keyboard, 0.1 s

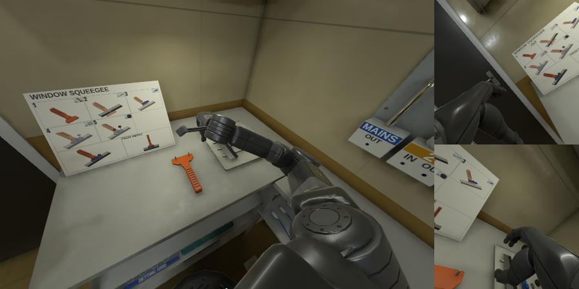R -35 369 485, -12 92 38, -23 -40 89, 58, tips 16 11 125, 24 85 126, 6 85 125, -10 40 66, -21 39 59. L -508 342 115, -29 85 44, 47 53 -71, 96, tips 15 12 123, 21 -106 124, 4 -106 125, -13 -107 122, -28 -104 102. Base. Head -39 36. Camera 1303, 5 67 74, 100 -8 0

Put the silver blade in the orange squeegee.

R> d3 f2 w2 k1 e4 z3 thumb -1 1 0 middle 0 -1 0
